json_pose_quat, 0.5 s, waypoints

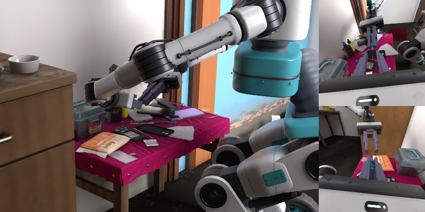R 448 -23 135, 21 93 -29, 95 -26 -14, 13. L 462 44 144, -13 -91 -40, -99 14 0, 30. Base. Camera -95 1618 706, 27 -91 -32, -96 -29 2
{"right": {"position": [0.448, -0.023, 0.135], "rotation": [0.405, -0.665, -0.453, -0.435], "gripper": 0.013}, "left": {"position": [0.462, 0.044, 0.144], "rotation": [0.414, 0.548, -0.631, 0.361], "gripper": 0.030}, "base": [0.000, 0.000, 0.000]}

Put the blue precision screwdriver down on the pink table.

{"right": {"position": [0.447, -0.024, 0.136], "rotation": [0.384, -0.616, -0.524, -0.445], "gripper": 0.000}, "left": {"position": [0.457, 0.042, 0.150], "rotation": [0.423, 0.539, -0.632, 0.362]}}
